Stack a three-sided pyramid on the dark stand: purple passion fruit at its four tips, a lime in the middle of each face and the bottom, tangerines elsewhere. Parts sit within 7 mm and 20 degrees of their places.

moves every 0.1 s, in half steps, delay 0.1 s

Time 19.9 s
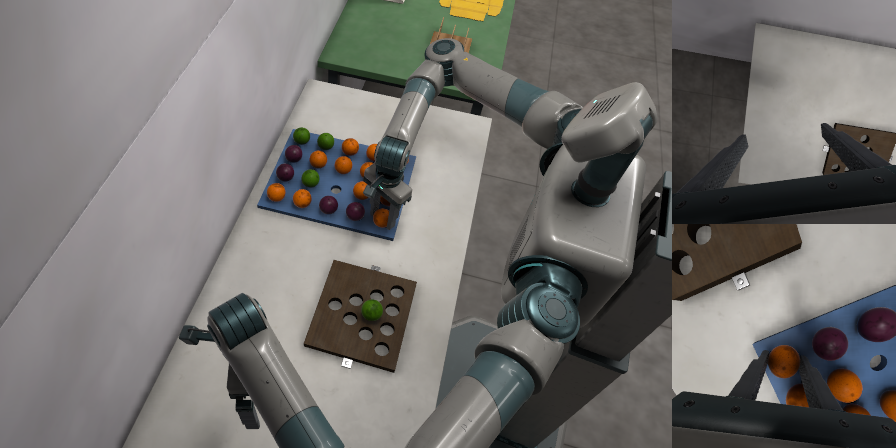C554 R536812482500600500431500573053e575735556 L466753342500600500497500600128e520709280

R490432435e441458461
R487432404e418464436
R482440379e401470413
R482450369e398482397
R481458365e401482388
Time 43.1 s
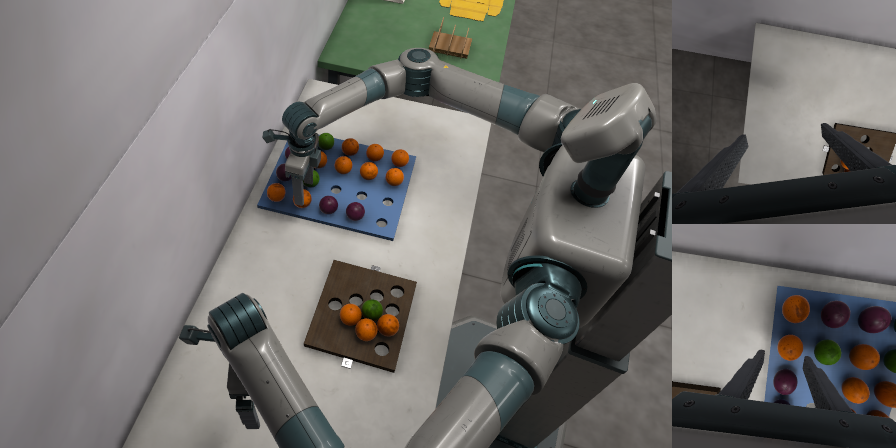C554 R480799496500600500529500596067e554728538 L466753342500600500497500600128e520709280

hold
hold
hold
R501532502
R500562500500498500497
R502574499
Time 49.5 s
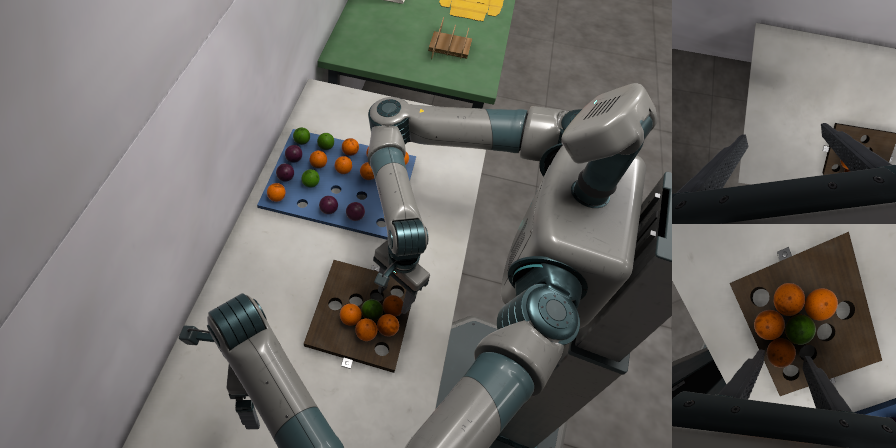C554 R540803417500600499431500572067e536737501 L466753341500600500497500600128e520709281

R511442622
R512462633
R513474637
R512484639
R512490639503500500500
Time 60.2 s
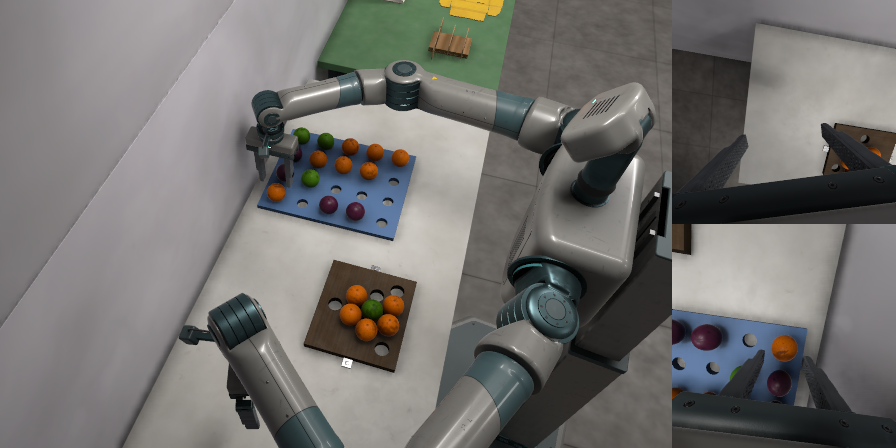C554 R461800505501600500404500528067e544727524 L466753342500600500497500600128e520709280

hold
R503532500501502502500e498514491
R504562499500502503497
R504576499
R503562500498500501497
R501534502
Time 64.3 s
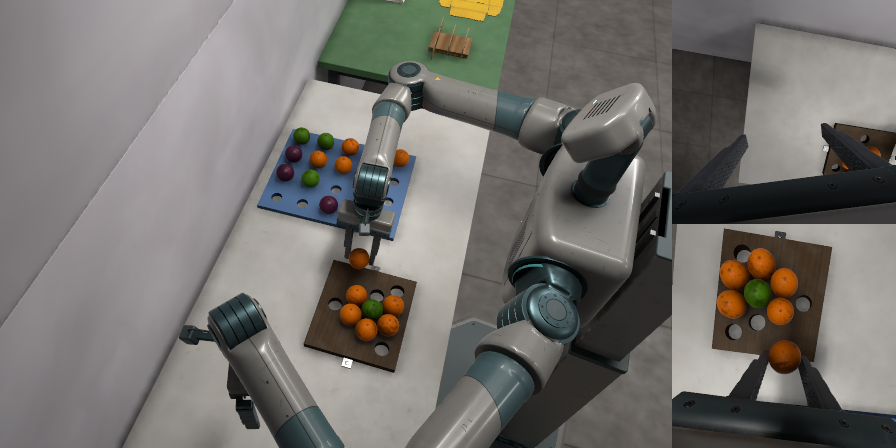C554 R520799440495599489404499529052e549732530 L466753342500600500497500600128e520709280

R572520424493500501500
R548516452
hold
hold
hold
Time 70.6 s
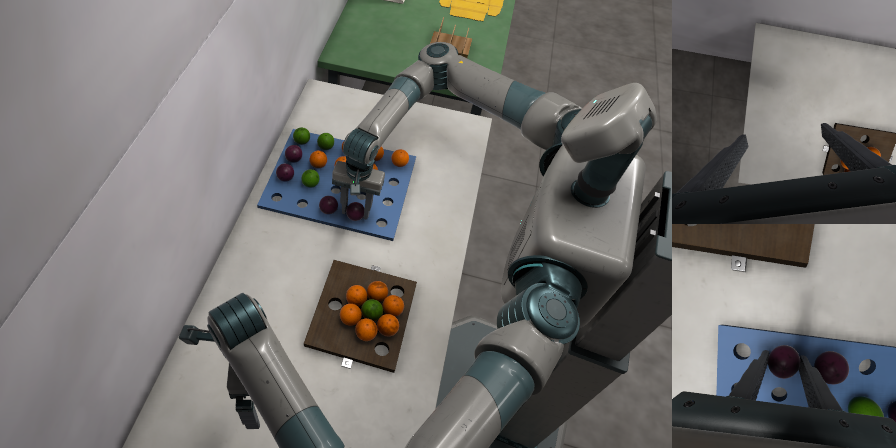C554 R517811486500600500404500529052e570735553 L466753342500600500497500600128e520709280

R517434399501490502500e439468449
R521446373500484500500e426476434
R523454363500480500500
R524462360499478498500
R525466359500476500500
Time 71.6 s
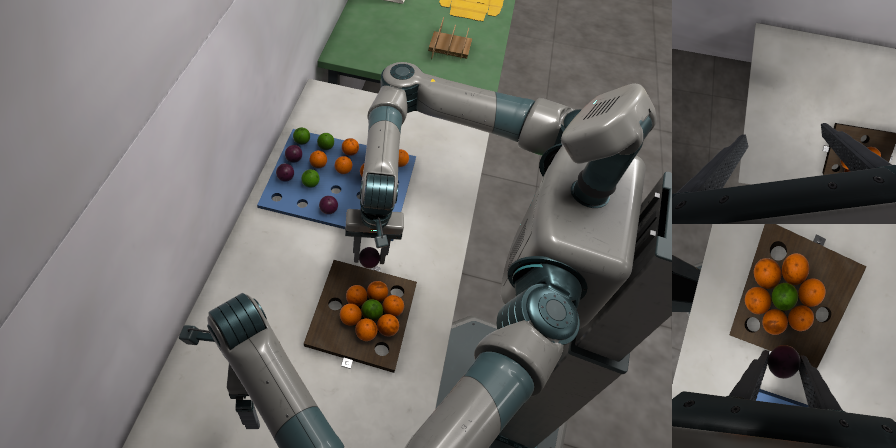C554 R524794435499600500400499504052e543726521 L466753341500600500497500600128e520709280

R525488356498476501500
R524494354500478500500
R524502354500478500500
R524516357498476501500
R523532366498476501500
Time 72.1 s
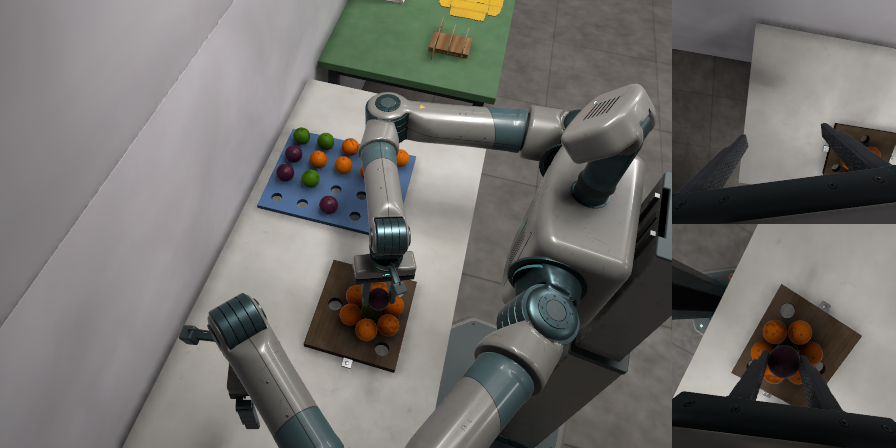C554 R528792408500600500401500489052e533726493 L466753342500600500497500600128e520709281

R519550395498482501500e493528399
R515562427498488501500e499534428
R509550464
hold
R503508497
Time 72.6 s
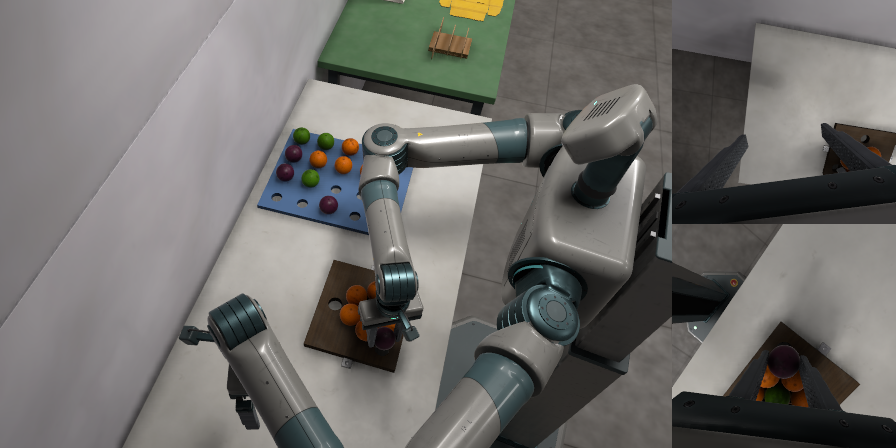C554 R532803388500600500403500477052e531731473 L466753341500600500497500600128e520709281

hold
hold
hold
R501520502
R501542502500498500500
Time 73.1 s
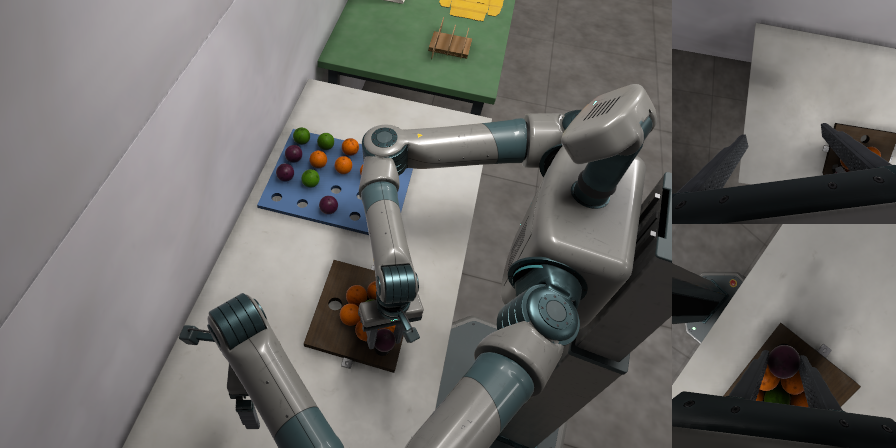C554 R532803387499600500403499477052e531732473 L466753341500600500497500600128e520709281

R503550503
R504540502
R503522500
hold
hold
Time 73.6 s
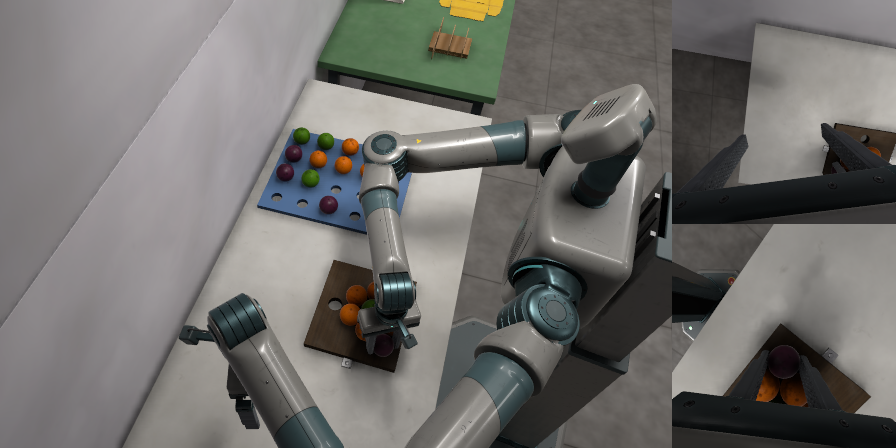C554 R532811388500600500403500476052e532737472 L466753342500600500497500600128e520709281

hold
R503498500500500500515
hold
hold
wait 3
R501468507
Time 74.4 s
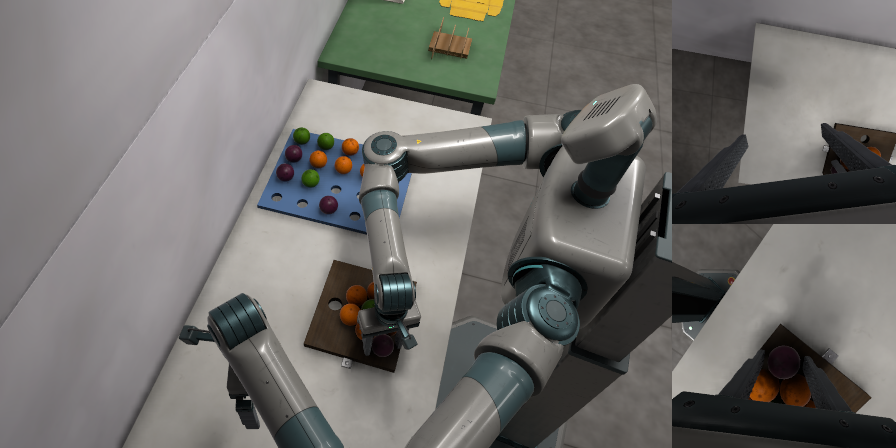C554 R532811387500600500403500476067e532737472 L466753342500600500497500600128e520709281

R499438514500502500500
R490408537500510500500
R481402565500520500500
R472412597500532500500
R466430618500540500500
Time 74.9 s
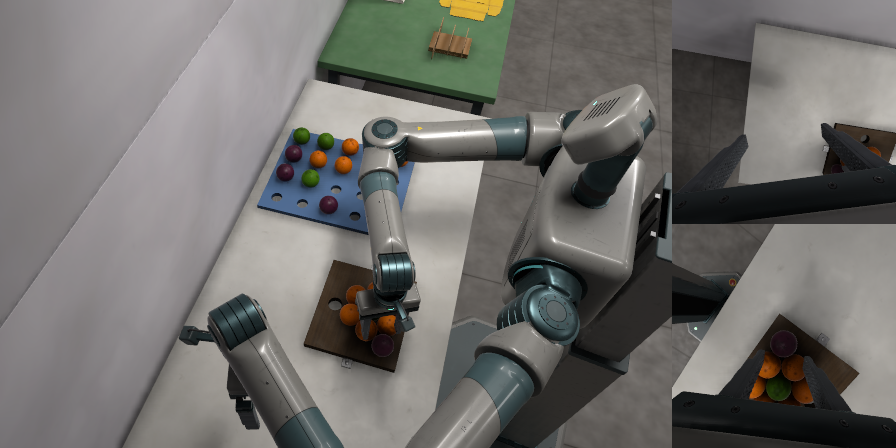C554 R530798394500600500402499482067e531730477 L466753341500600500497500600128e520709281

R461454631500546500500
R460470636500548500500
R458484640502548499500
R459490641502548499500
R459498641502548499500e545494619
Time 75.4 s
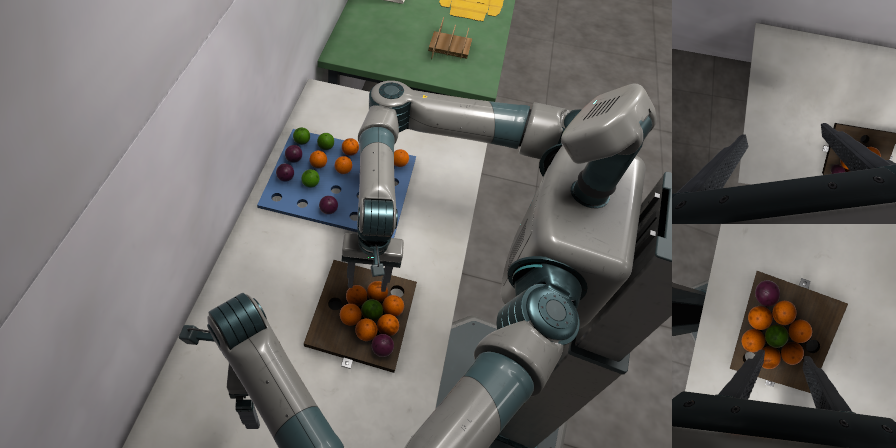C554 R522790417499600499401499511067e535725502 L466753342500600500497500600128e520709281

R459504641500550500500
R459508641500550500500
R458510642500550500500
R458512643503548500500
R456514641503548500500
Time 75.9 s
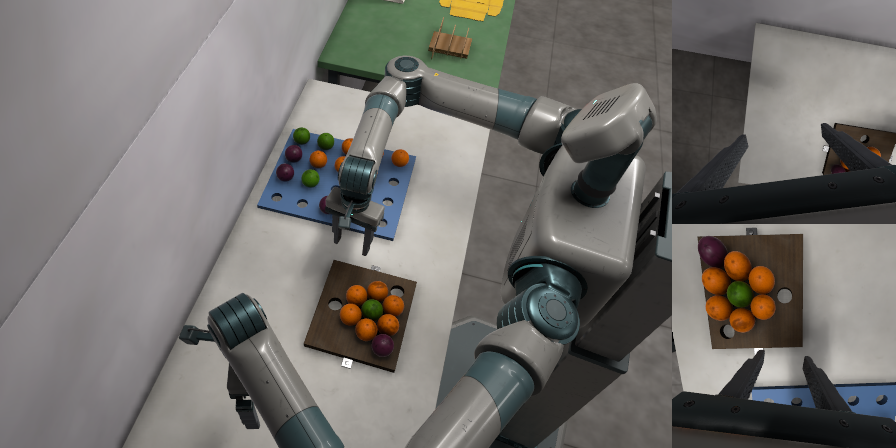C554 R512791449500600499412500547067e545725525 L466753342500600500497500600128e520709280

R458516640503548500500
R458518640500548500500
R458520640500548500500
R461524637501546502500e548506554
R465528620501538502500
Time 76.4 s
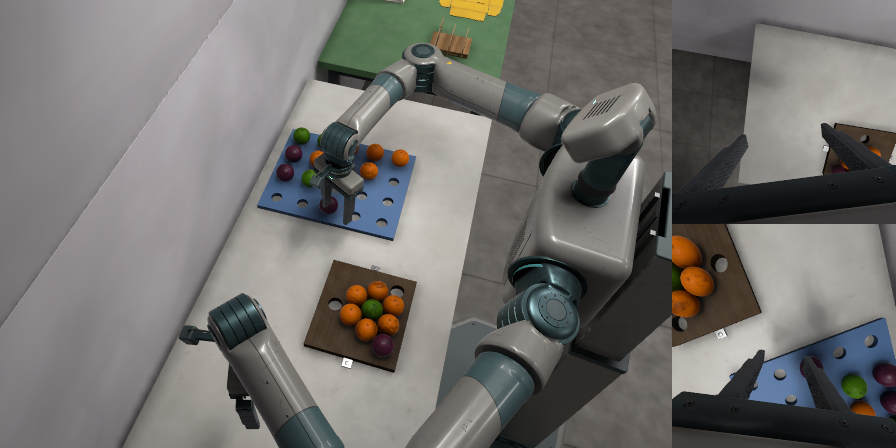C554 R503795477500600500433501574067e557727541 L466753342500600500497500600128e520709280

R473530598501528502500
R483522564
hold
hold
hold
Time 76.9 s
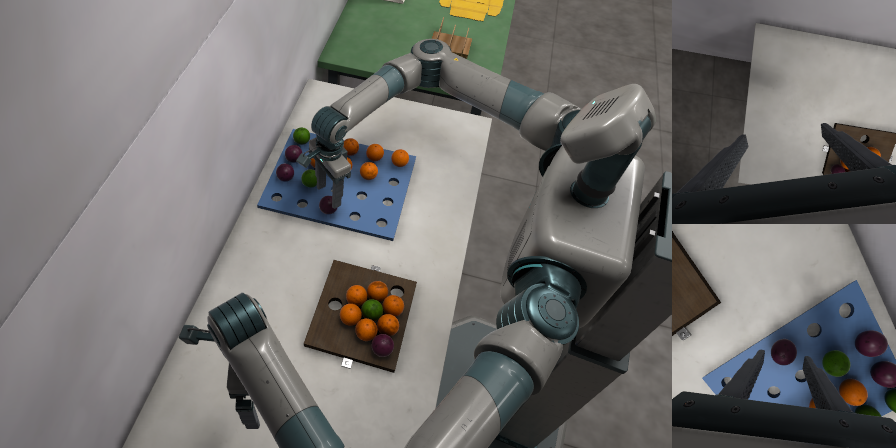C554 R498800493500600500445500583067e563729548 L466753342500600500497500600128e520709280

hold
R502530499
R502560499501500502497
R502574499
R503560500501500502497
R503534500
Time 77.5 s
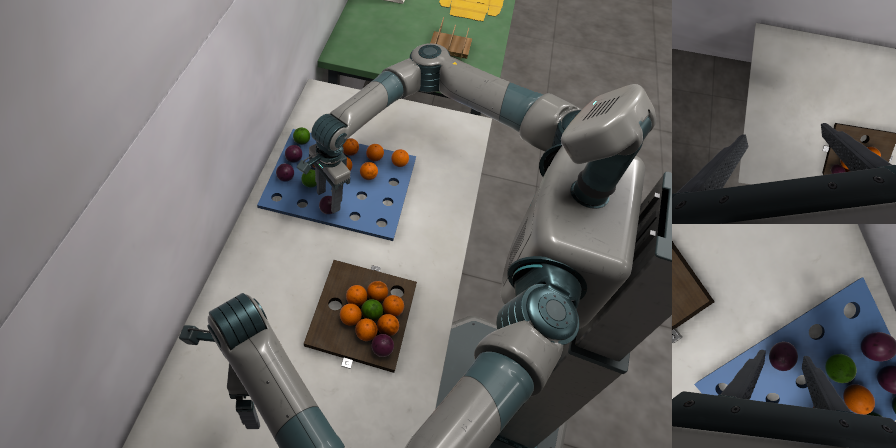C554 R498807493500600501445499584064e563733547 L466753342500600500497500600128e520709280

R503516500
hold
R501500502498500501497
R503498500498500501496
R503498500500500500497
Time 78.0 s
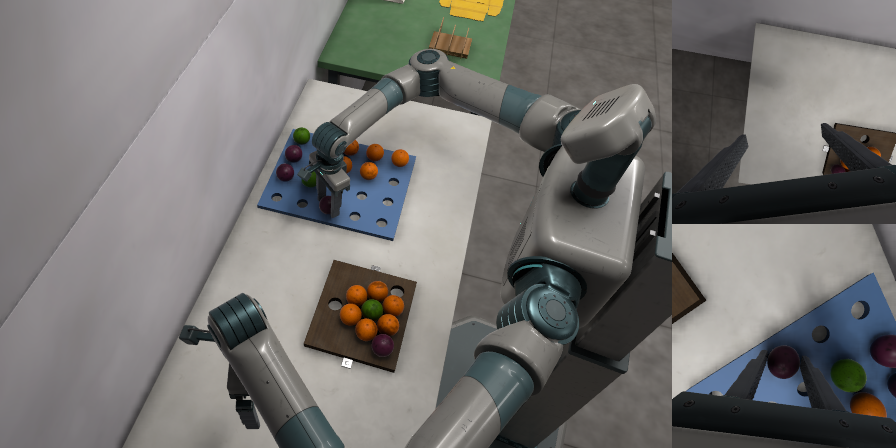C554 R498812493500600501445499583058e563736547 L466753342500600500497500600128e520709280

hold
R503498500500500500497
hold
hold
R501498502500500500497
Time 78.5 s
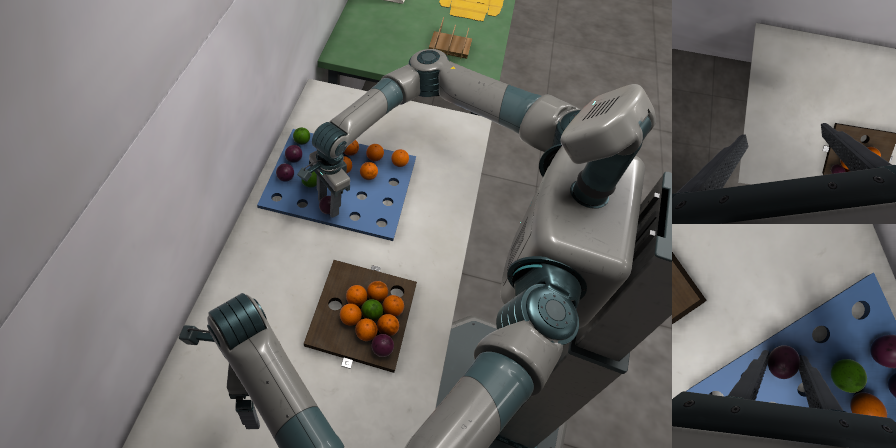C554 R498812492500600501445499583053e563736547 L466753342500600500497500600128e520709280

hold
hold
hold
R504476492
R505454478
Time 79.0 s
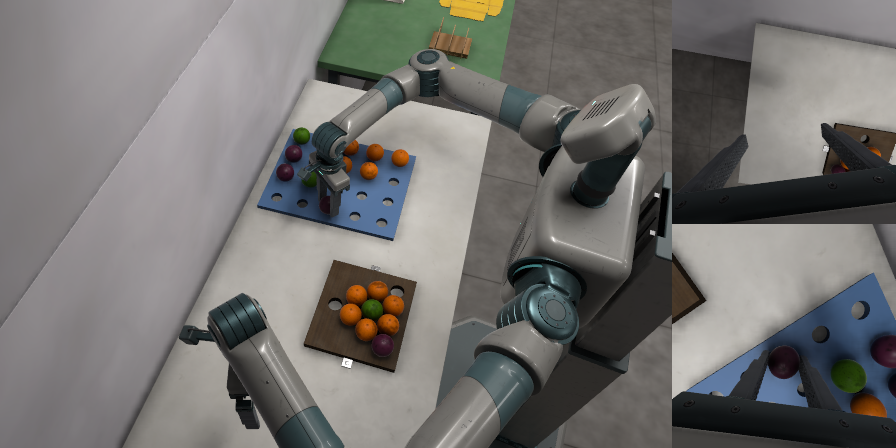C554 R498812492500600501445499583052e563736547 L466753342500600500497500600128e520709280

R506440448498508501500
R508444420500516500500e462472464
R512456399500528500500
R510466387500536500500
R512476383500542500500
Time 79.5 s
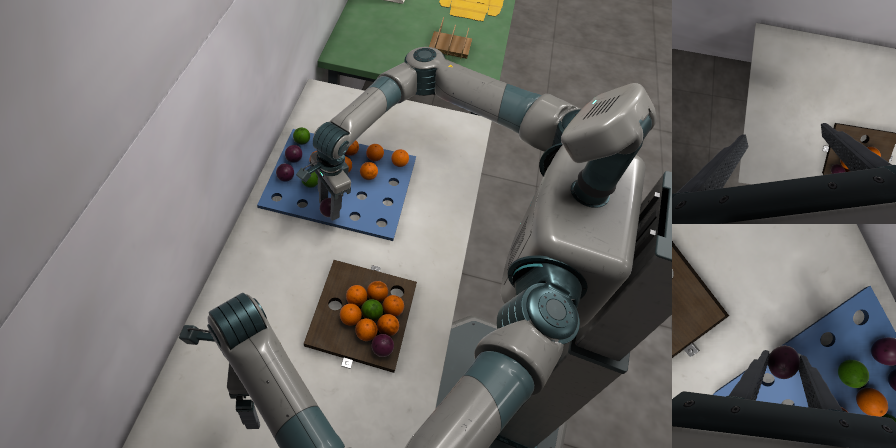C554 R499803482499600501451499587052e558731542 L466753342500600500497500600128e520709280

R512484383499544498500
R513488382499544498500
R512492380497544500500
R512494380498544501500e450504419
R512494380498544501500
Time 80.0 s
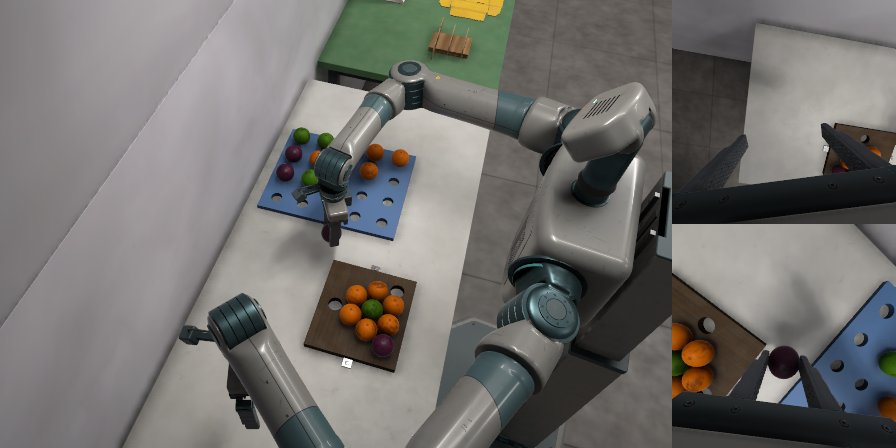C554 R500799458500600501479499598052e548732528 L466753342500600500497500600128e520709280

R512496380500546500500
R512500380500546500500
R512504380500544500500
R512508383498542501500
R510514397498534501500
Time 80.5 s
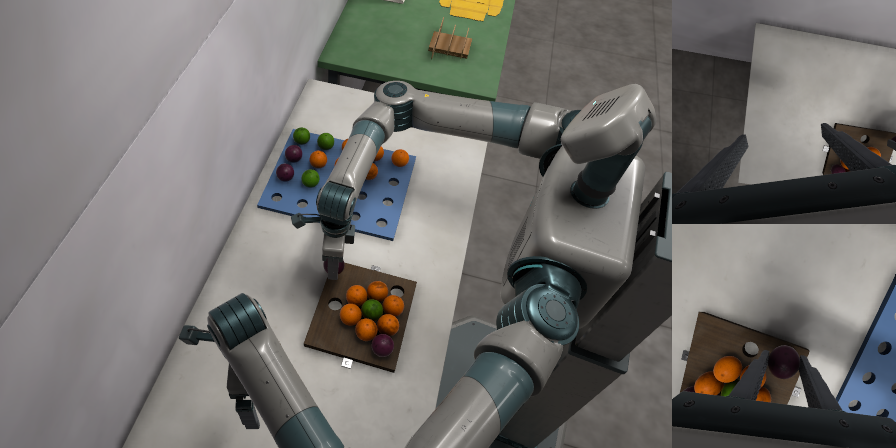C554 R502800433500600501511499599052e539733510 L466753342500600500497500600128e520709280

R510522419498524501500
R507518450498514501500
hold
hold
hold
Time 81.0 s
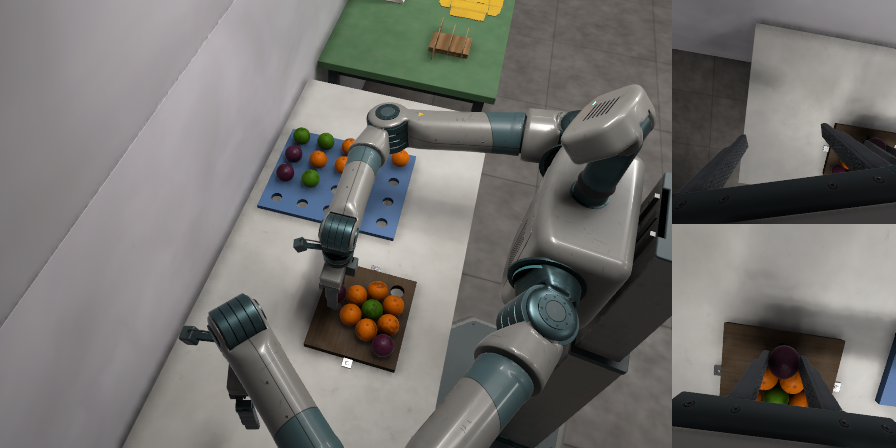C554 R503803417500600501528500596052e535737496 L466753341500600500497500600128e520709281

hold
hold
R503522500
R502542499499500498500
R503552500
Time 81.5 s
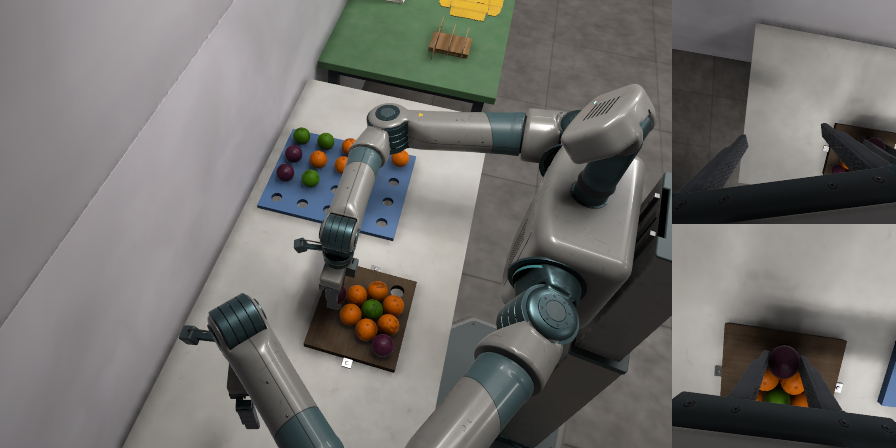C554 R503804417500600500528500596052e535737497 L466753342500600500497500600128e520709281

R502540499
R501522502
hold
hold
hold
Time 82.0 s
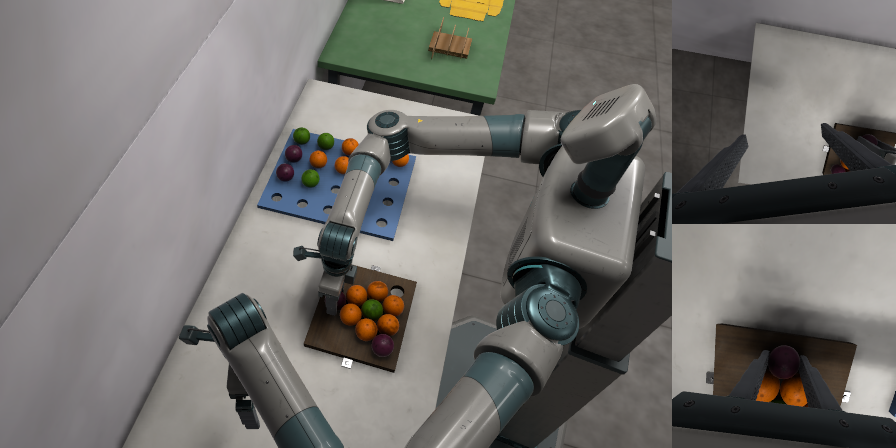C554 R503811417500600500528500596052e536742496 L466753342500600500497500600128e520709281

R503498500500500500515
hold
hold
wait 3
R502468506e496476501
R499438514
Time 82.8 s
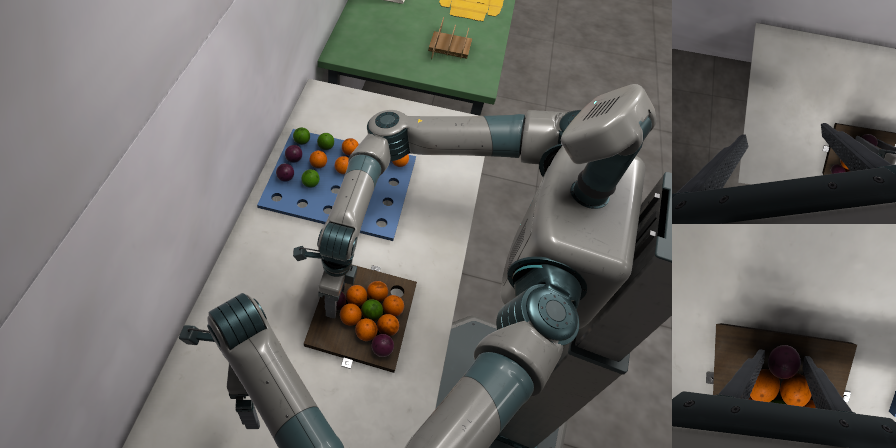C554 R503811417501600500528500596067e536742496 L466753342500600500497500600128e520709281

R488408539
R479400565
R469412594
R461430616
R457454630
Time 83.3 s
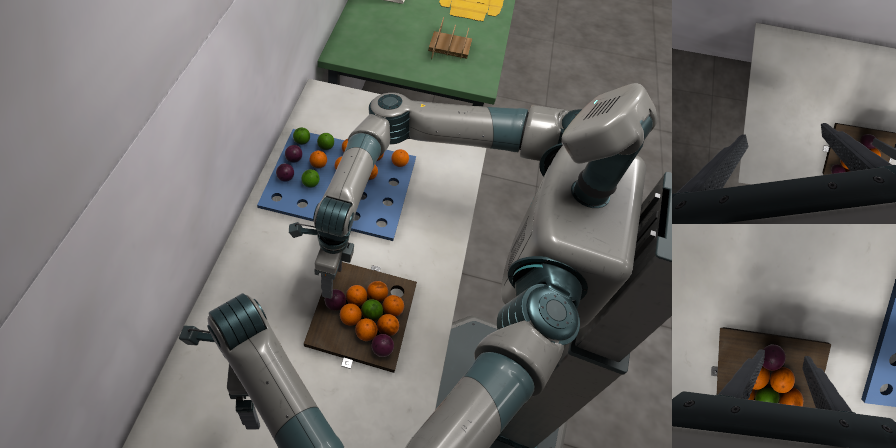C554 R500796425500600500528500596067e536732503 L466753341500600500497500600128e520709280

R455468637
R455484639
R454492641e532486570
R454498641501500502500e534488565
R452502642e530488558
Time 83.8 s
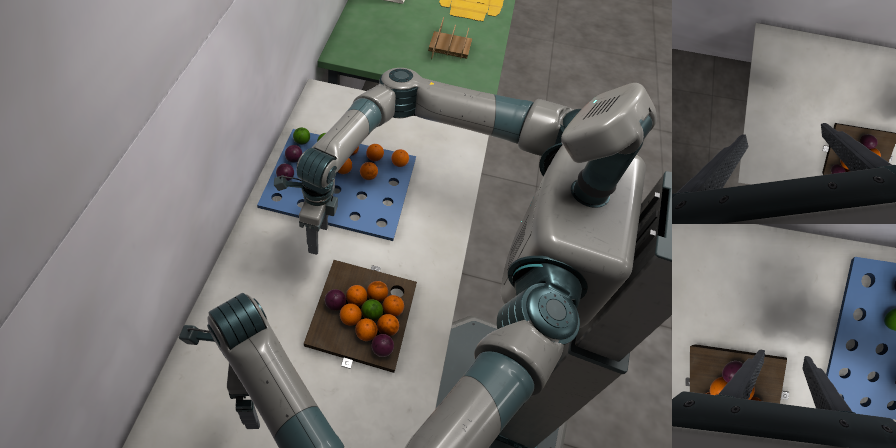C554 R491790452501600499528500596067e543728520 L466753342500600500497500600128e520709280

R454506641
R454510641
R454512641
R454514641
R454518641
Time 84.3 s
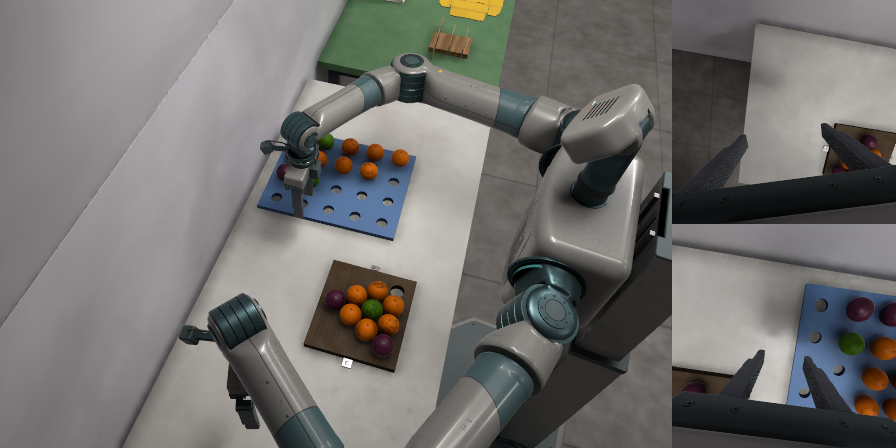C554 R481791481500600499528500596067e549727532 L466753342500600500497500600128e520709280

R454518638
R452522639e503502503
R454524635e495500494
R460528620
R470530598
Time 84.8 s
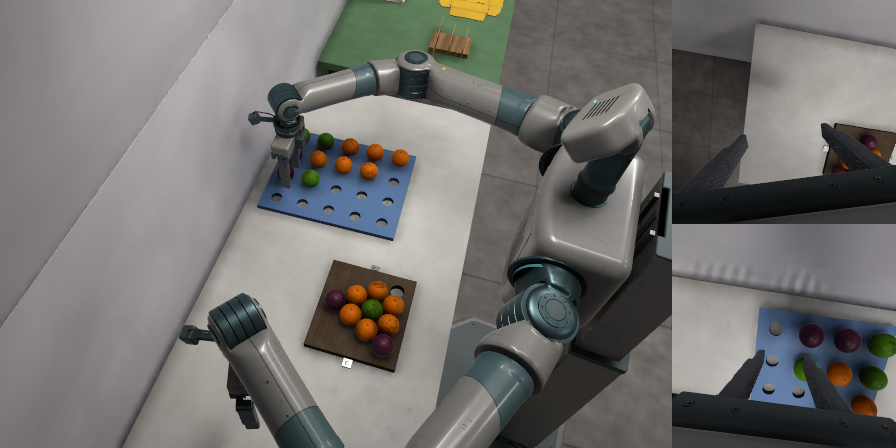C554 R470796509501600499528501596067e552728535 L466753342500600500497500600128e520709280

R482522562
hold
R498502510
hold
hold
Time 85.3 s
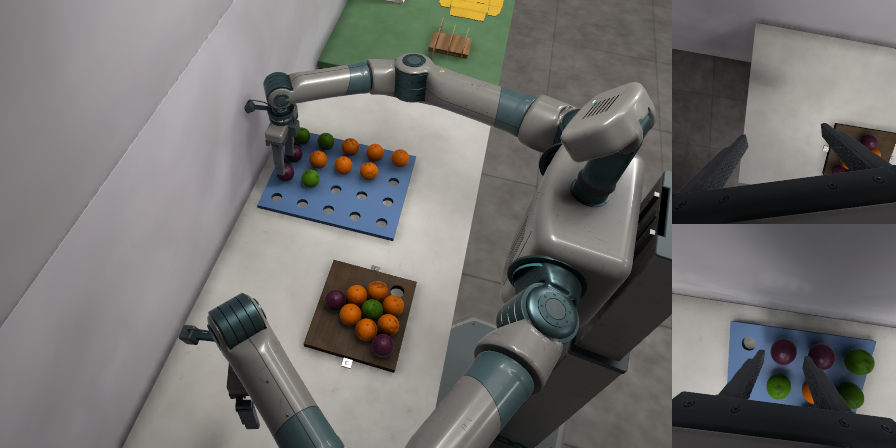C554 R466800522500600500528500596067e551729534 L466753342500600500497500600128e520709280

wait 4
R504498499
hold
hold
R503498500
hold
hold
R503530500
R500558500501500502497
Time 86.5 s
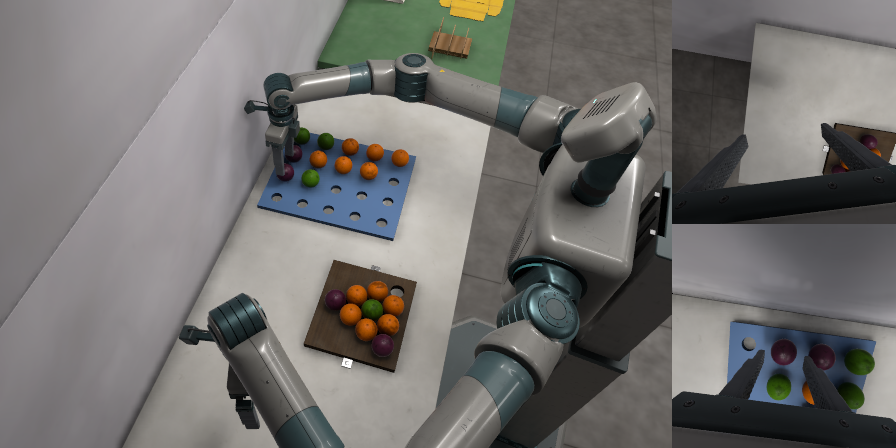C554 R466800522500600500528500596067e551729534 L466753342500600500497500600128e520709280

R501572502
R501560502501500502497
R503534500500500500500
R504516499
hold
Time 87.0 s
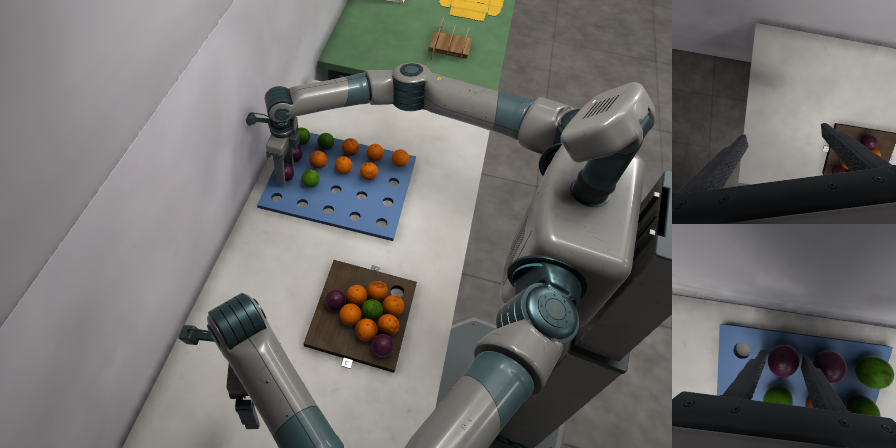C554 R466811522500600500528500596061e551735532 L466753342500600500497500600128e520709280

R503498500500500500497
R503498500500500500496
R503498500500500500497
hold
R503498500501500502497
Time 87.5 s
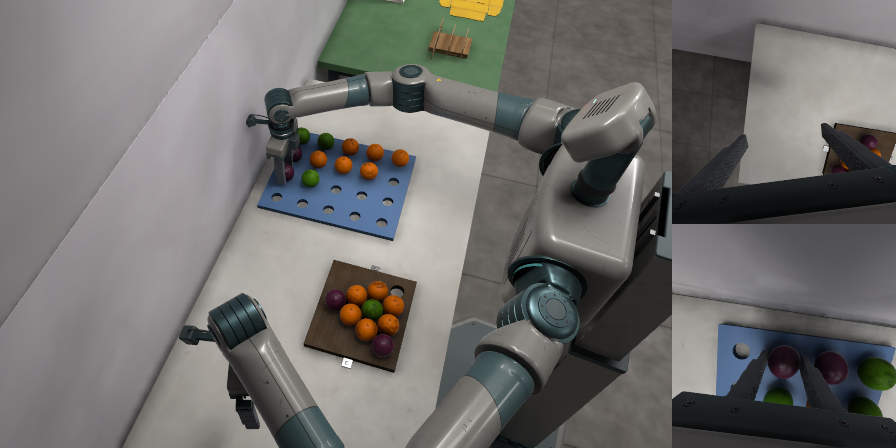C554 R466812522500600500528500596055e550736531 L466753342500600500497500600128e520709280

hold
hold
R503498500500500500497
hold
hold
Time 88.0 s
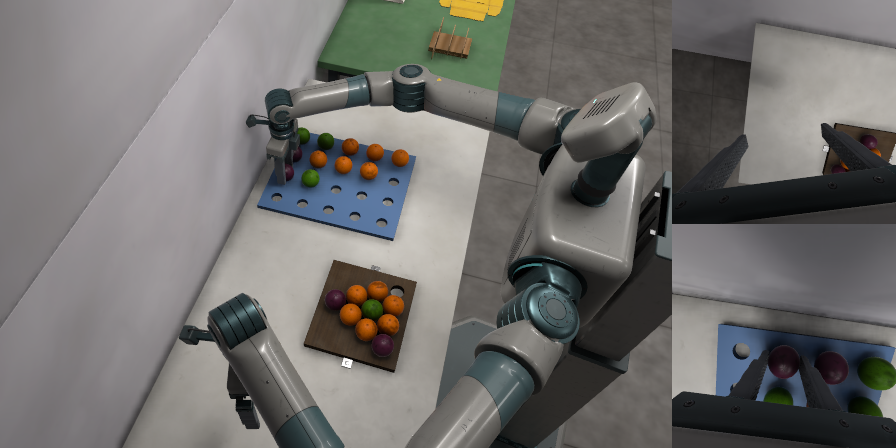C554 R466812522500600501528499596052e551736531 L466753342500600500497500600128e520709280

hold
R509470495
R517444483
R538424458498494501500e520462536
R560422431498486501500
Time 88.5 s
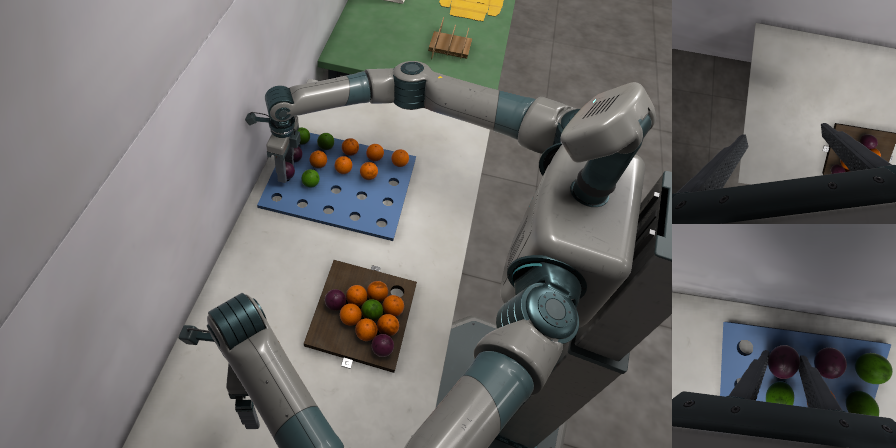C554 R467807520500600501528499596052e551734533 L466753342500600500497500600128e520709280

R580436412499476498500
R588450400499468498500
R593468393499464498500
R593478390499462498500
R595484389499462498500e506498508
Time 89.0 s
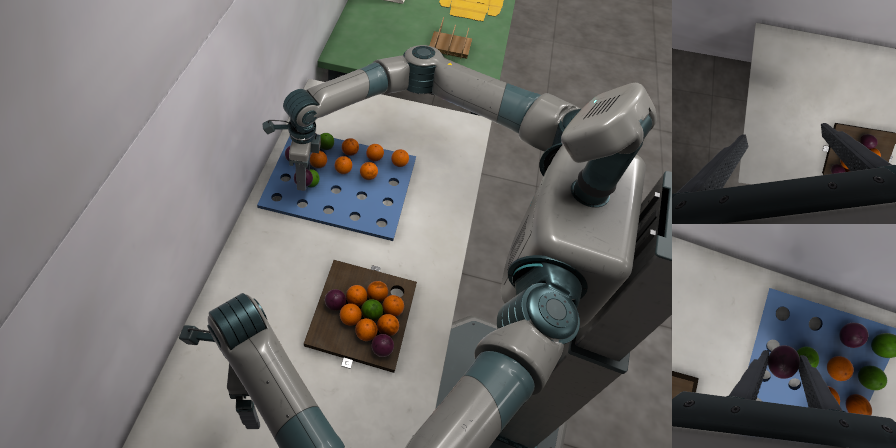C554 R482796502499600501510499599052e557729542 L466753342500600500497500600128e520709280

R595488389497462497500e500498500
R596492388497462497500
R596494388497462497500
R595498386499462498500
R594500388499462498500
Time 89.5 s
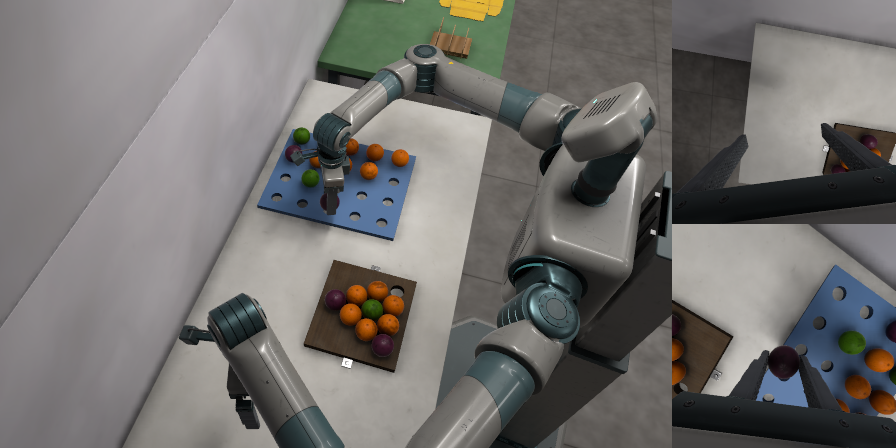C554 R501794479499600501484499599052e558729543 L466753342500600500497500600128e520709280

R595502386499462498500
R595502389499462498500e467510457
R596504388499462498500e461508447
R595506389499462498500
R595510389499462498500
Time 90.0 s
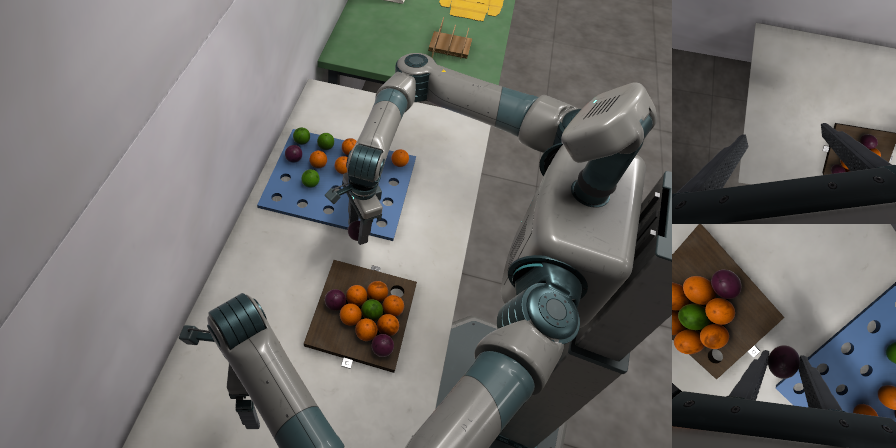C554 R519795456499600501458499591052e553731536 L466753342500600500497500600128e520709280

R595512389499464498500
R593516390499464498500
R590520393499464498500
R578530409499470498500
R562536427499480498500
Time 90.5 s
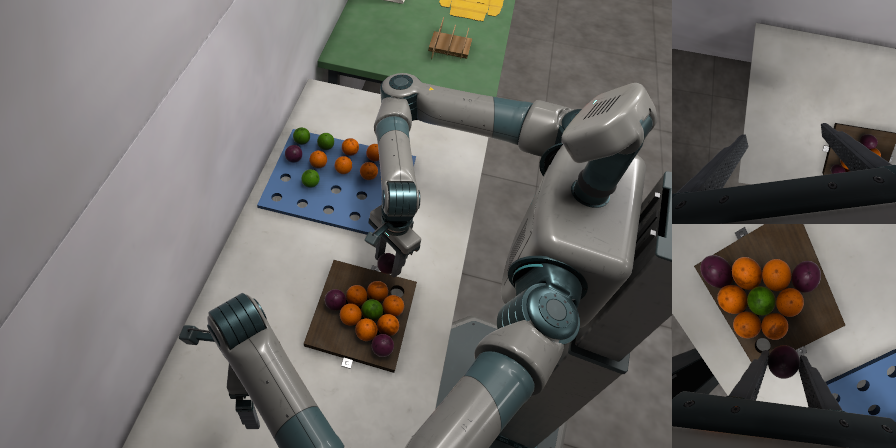C554 R537798434499600500436499577052e544734520 L466753342500600500497500600128e520709280

R539530457499490498500
hold
R509506495
hold
hold
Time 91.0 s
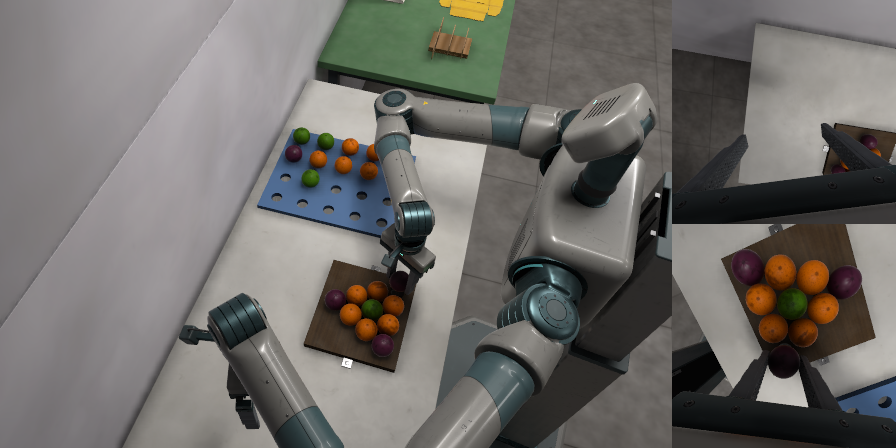C554 R544803427500600500432500573052e540739511 L466753342500600500497500600128e520709281

hold
R501520502500498500500
R500542503
R500550503
R501540502
R503522500
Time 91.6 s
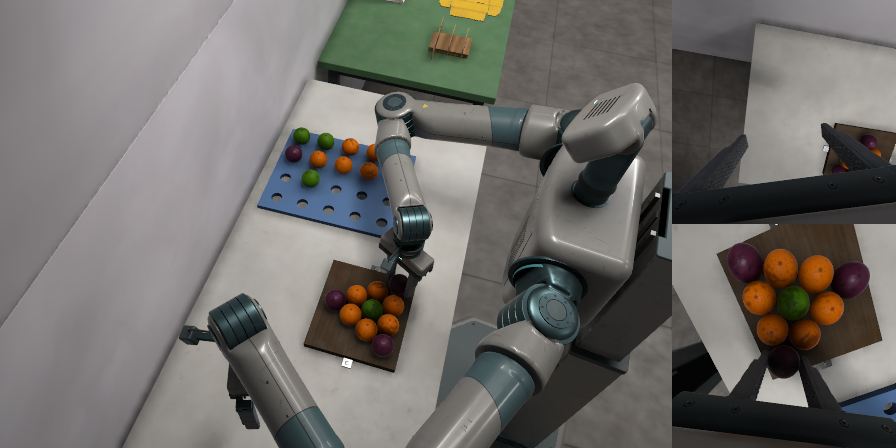C554 R543808427501600500431500572052e541743512 L466753342500600500497500600128e520709280

hold
hold
hold
R501500502501500502515
hold
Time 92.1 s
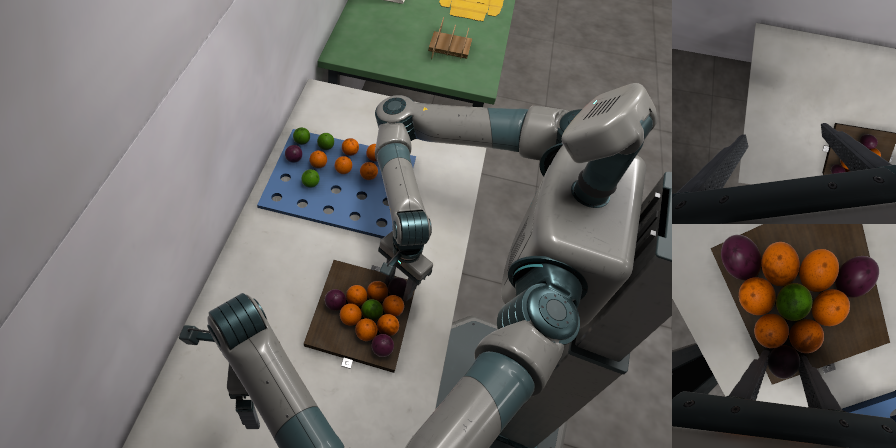C554 R543811427500600500431500572052e542745511 L466753342500600500497500600128e520709280

hold
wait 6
R503498503
hold
hold
hold
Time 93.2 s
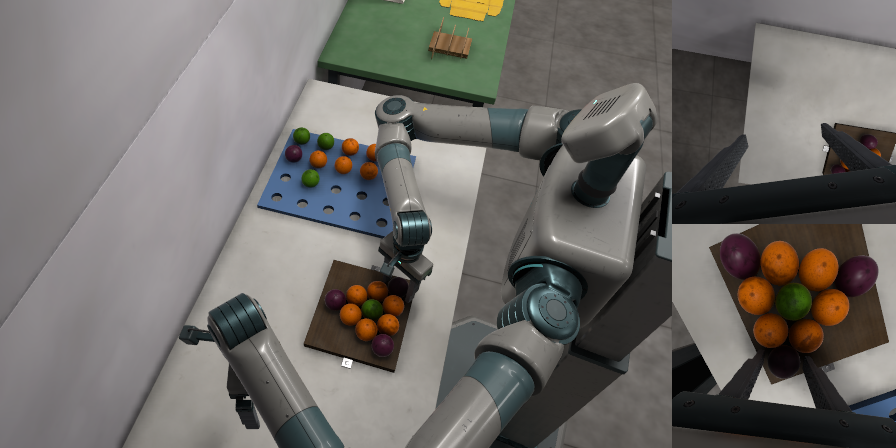C554 R543811427500600501431500572067e542745511 L466753342500600500497500600128e520709280

hold
R500470503
R496440511
R482410531
R467400554
R452410580
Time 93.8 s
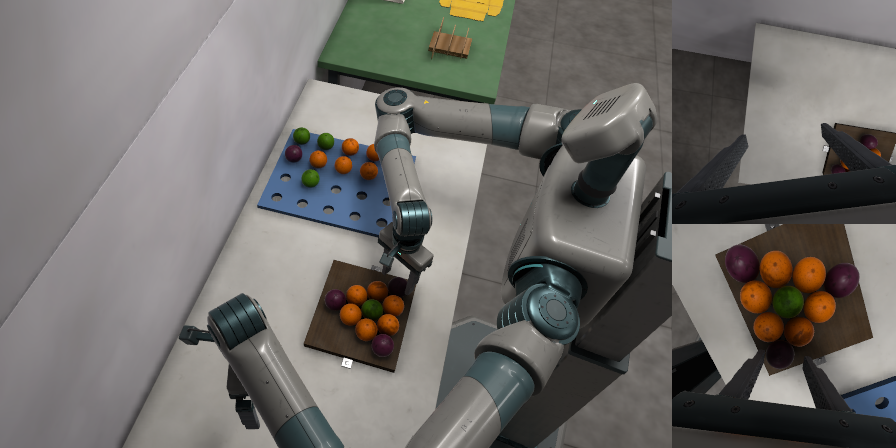C554 R542802429500600501431499572067e541740513 L466753341500600500497500600128e520709280

R439430598
R432454612
R426470617
R426482620500500500500
R424490621
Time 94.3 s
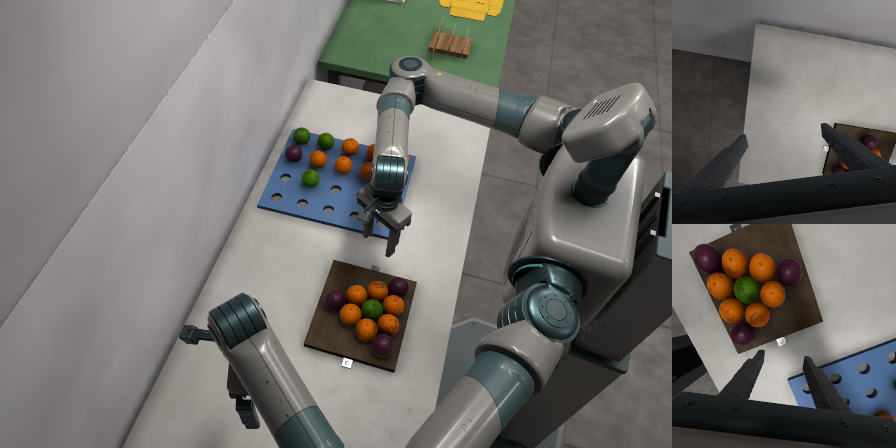C554 R530791447500600500431500572067e549729530 L466753342500600500497500600128e520709280

R424498621
R424504621
R424508621e543496548
R424510621e536492540
R424512621
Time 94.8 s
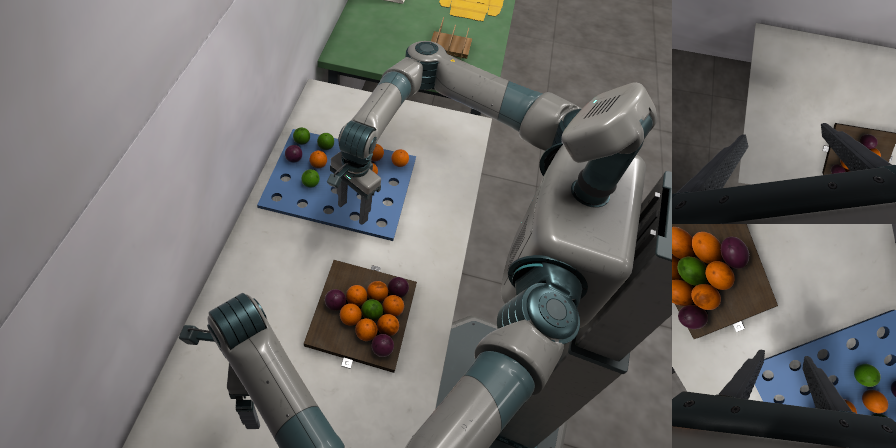C554 R512791474501600500431501572067e559727544 L466753342500600500497500600128e520709280

R424514621
R424516621
R426518620
R426522620
R427524616
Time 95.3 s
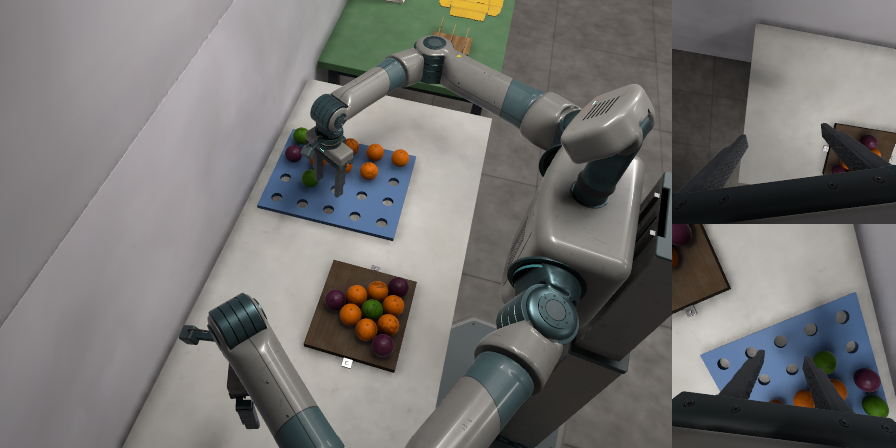C554 R496794498501600500431501572067e565727549 L466753342500600500497500600128e520709280

R436530604
R447530583e490512488
R467524554e492504491
Re494504492
hold
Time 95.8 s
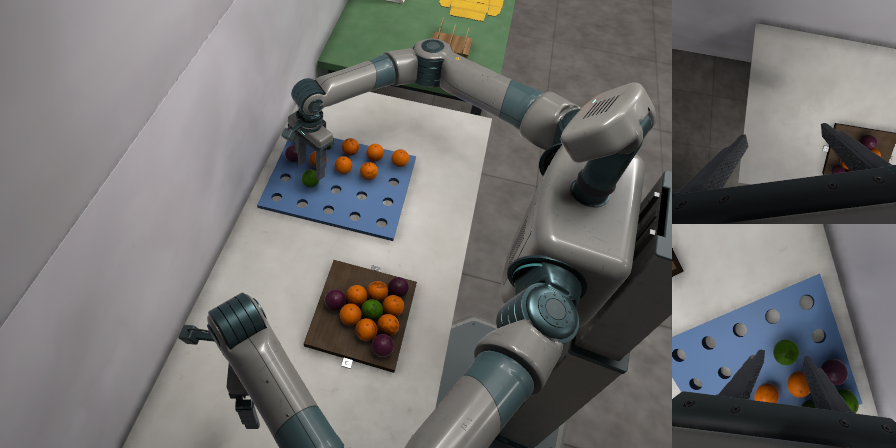C554 R485799516501600500431501572067e564729548 L466753342500600500497500600128e520709280

hold
hold
hold
R501532502498502501500
R503562500498502501497
R503574500
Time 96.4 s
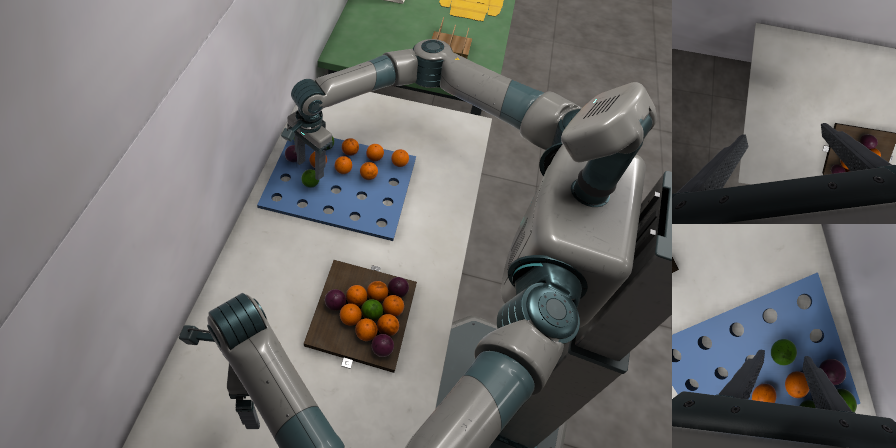C554 R485800517500600500431500572067e564730548 L466753342500600500497500600128e520709280

R502560499
R502536499
hold
R503504500500500500497
hold
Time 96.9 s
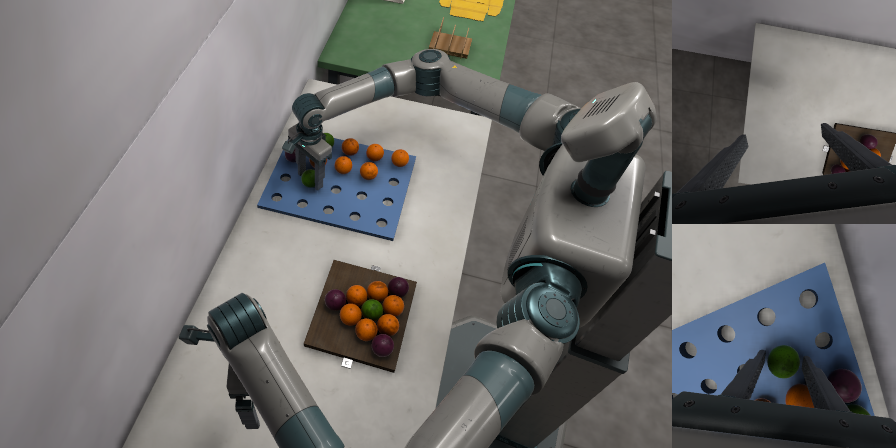C554 R484812517500600500431500573064e564736547 L466753342500600500497500600128e520709280

R501498502500500500497
hold
R503498500500500500497
hold
R503498500500500500497
